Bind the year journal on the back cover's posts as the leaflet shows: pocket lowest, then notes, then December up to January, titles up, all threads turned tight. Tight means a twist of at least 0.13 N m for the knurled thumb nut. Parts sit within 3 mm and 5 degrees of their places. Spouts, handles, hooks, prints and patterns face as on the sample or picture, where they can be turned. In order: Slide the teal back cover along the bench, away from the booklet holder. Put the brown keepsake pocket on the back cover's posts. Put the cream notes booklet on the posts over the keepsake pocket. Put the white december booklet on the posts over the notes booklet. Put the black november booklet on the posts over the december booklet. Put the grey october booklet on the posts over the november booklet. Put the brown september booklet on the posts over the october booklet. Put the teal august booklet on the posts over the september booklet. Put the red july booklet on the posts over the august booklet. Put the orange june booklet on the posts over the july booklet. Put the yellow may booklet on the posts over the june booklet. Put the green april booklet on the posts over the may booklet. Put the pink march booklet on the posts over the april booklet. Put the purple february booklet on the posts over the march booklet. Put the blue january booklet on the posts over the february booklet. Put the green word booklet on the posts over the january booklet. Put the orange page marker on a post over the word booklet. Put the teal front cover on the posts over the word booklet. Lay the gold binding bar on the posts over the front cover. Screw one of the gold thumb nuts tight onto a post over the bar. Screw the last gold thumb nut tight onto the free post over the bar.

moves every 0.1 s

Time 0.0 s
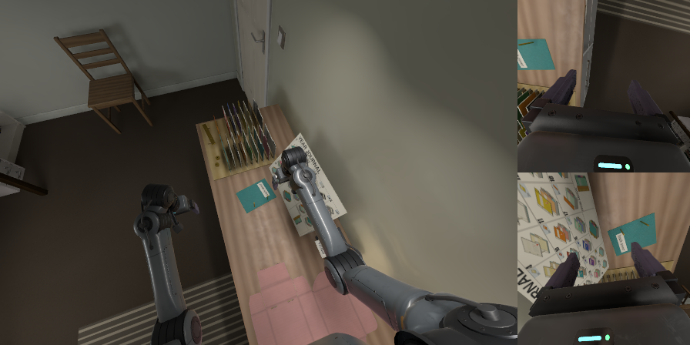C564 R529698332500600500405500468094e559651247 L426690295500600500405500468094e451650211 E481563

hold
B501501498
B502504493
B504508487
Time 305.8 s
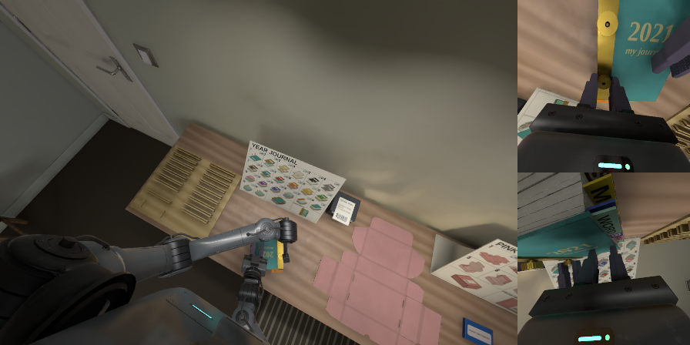C568 R499725261516556581402500520024e529645158 L523725268500600500403500526024e438649250 E529568

L500501499501553500500e504497520
L499501499501554500500
L499501499500554500500
L499501499500554500500
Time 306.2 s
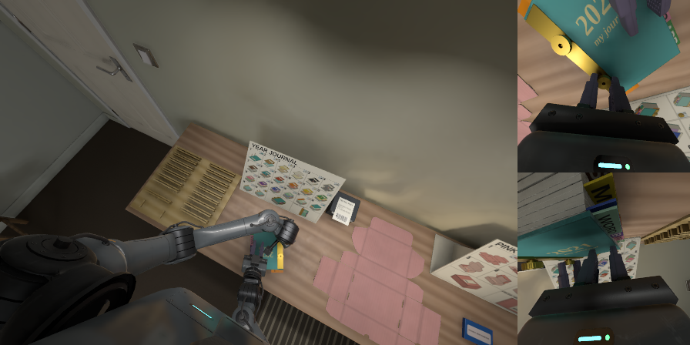C568 R499726261516556581402500520024e529645159 L523725268500600500454500589024e440647258 E529568

L499501499500553500500e510493528
L499501499500553500500
L499501499500553500500
L499501500500553500500
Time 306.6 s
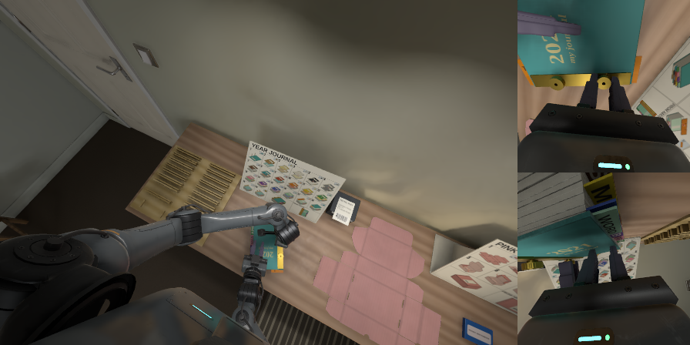C568 R499725261516556581402500520024e529645158 L523725268500600500534500594024e445644270 E529568

L499501500500554500500
L499501500500554500500
L499501500500553500500
L499501500500553500500
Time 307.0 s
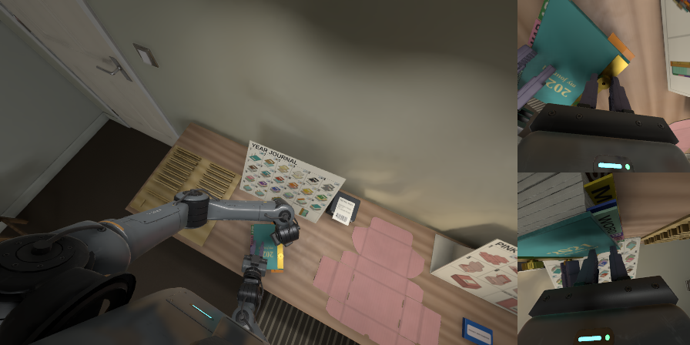C568 R499725261516556581402500520024e529645158 L523725268500600500592500539024e450638282 E529568

L499501500500553500500
L499501500501554500500
L500501500500555500500
L500501499499555500500
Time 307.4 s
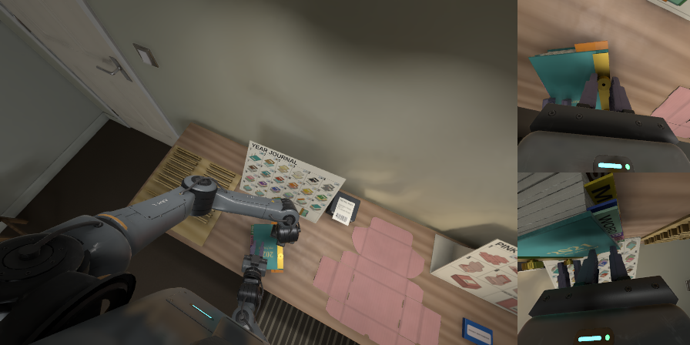C568 R499725261516556581402500520024e529645158 L523725268500600500591500460024e455631290 E529568

L499500498500555500500
L499500498500542500500
L498500498500521500500
hold
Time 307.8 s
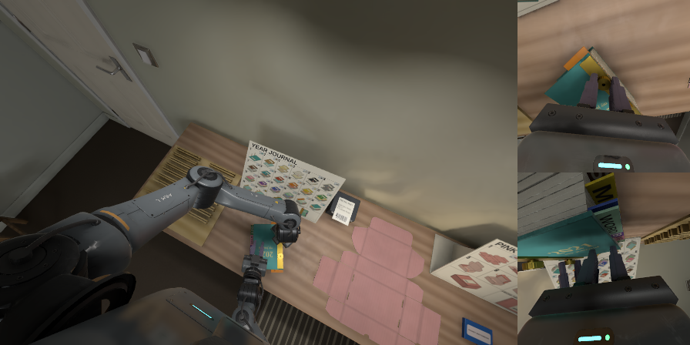C568 R499725261516556581402500520024e529645159 L523725268500600500562500422024e459626294 E529568

hold
L499500499499501500526
hold
L499500499500500501500
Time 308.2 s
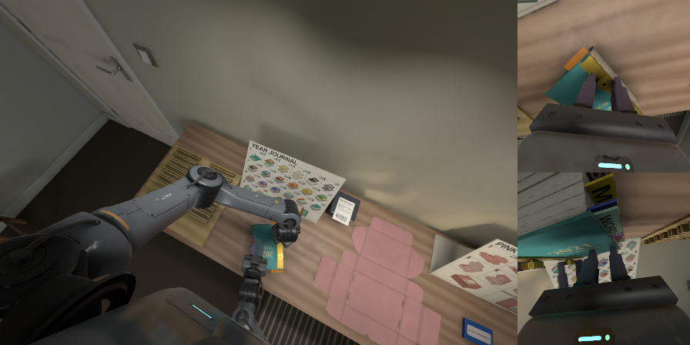C568 R499725261516556581402500520024e529645158 L522726268500600500561500421038e459625295 E529568

hold
hold
hold
hold
R502505497 L500496499
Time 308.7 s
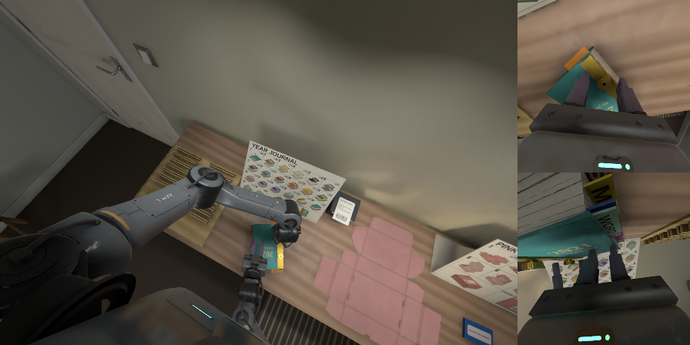C568 R499725261516556581402500520024e529645158 L523725268499600500561500421050e460625294 E529568

R501502497 L500491500
R500496496 L498484504
R499488493 L495479510
R498482486 L489478519
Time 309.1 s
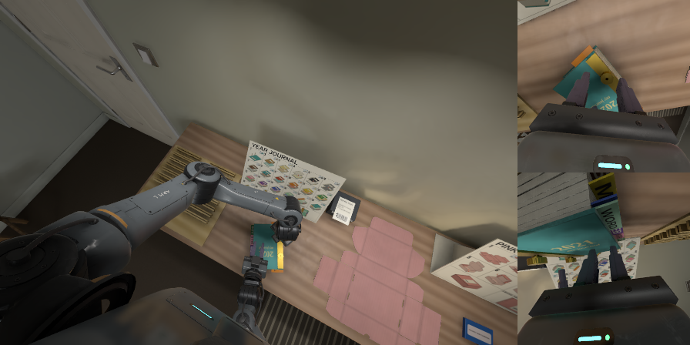C568 R499723259516558580402500520024e530644156 L522719270500600500561500421050e458623298 E529568

R496479479 L484481527
R494479475 L481482533
R494479473 L480483536500500500500
R495479473 L480484536
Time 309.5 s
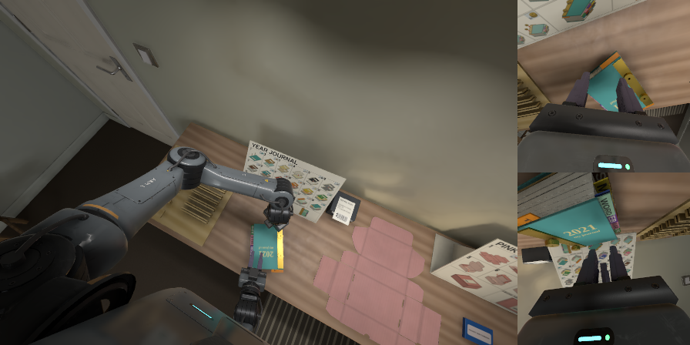C568 R497713249516558580402500519024e532640145 L514710284500600500561500421050e448618307 E529568

R495481475e505491482 L482485533
R496486482e504493488 L486489524
R498491489e502495493 L492493516
R500496494 L496497507
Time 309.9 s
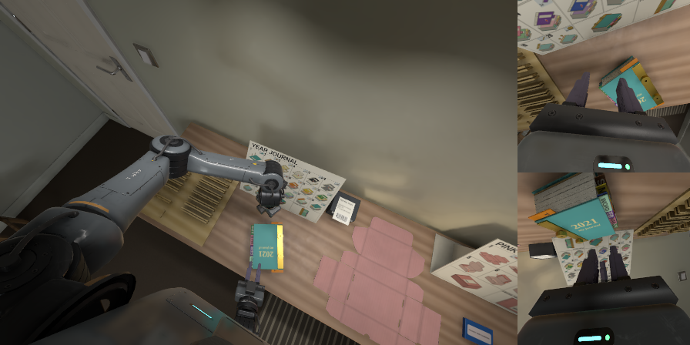C568 R495707240516558580402500520024e534636139 L507705295500600500561500421050e440613312 E529568

R500499498
hold
hold
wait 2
L500501501
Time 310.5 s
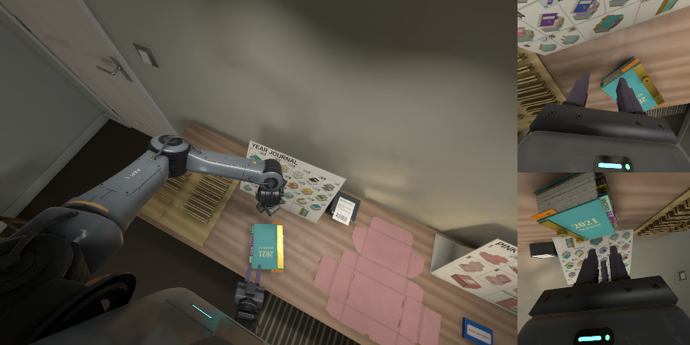C568 R495707240516558580402500520024e534636139 L507705296500600500561500421050e440613312 E529568

hold
hold
hold
hold
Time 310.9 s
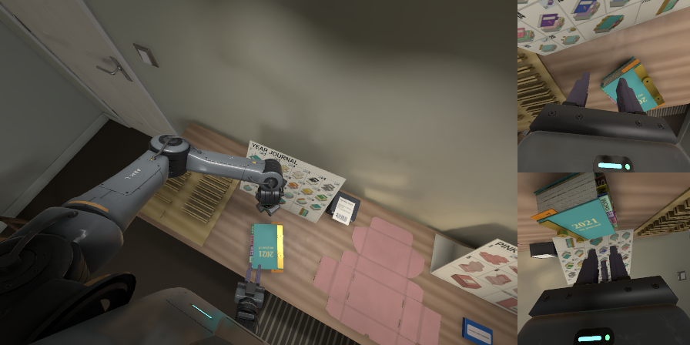C568 R495707240516558580402500520024e534636139 L507705296500600500561500421050e440613312 E529568

hold
hold
hold
hold
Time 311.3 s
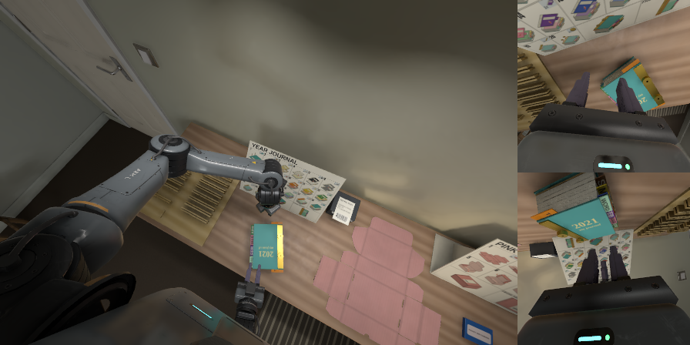C568 R495707240516558580402500520024e534636139 L507705296500600500561500421050e440613312 E529568

done
